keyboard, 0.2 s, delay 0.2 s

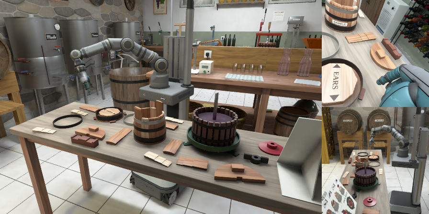R -429 346 1202, 28 93 24, 14 21 -97, 60, tips 13 -11 103, 13 88 104, 5 37 63. Base. Camera 514, 0 36 93, 100 0 0

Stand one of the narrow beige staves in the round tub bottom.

> f7 w2 k1 q2
